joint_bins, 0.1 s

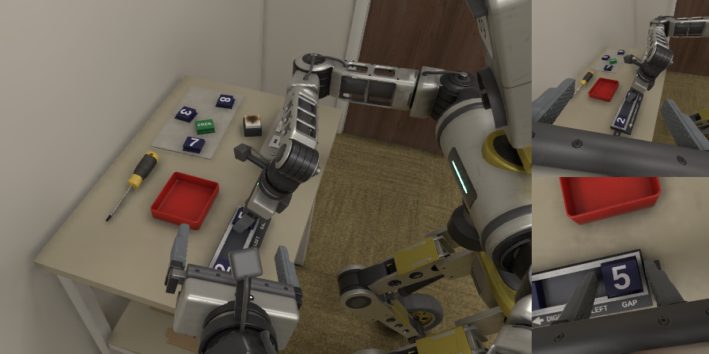R joints 87 22 -86 105 -119 99 100, 474 -64 37, 42 -16 -89, -33 -94 1, 60. L joints 78 50 -36 76 -49 90 -65, 486 210 314, 7 -95 -32, -95 4 -30, 110. Torso joints 219. Base. Camera 469 507 745, -4 -69 -72, -100 2 4

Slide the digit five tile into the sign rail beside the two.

127 130 129 130 128 126 129 138 128 128 128 128 128 128 128 255 128 128 128 128
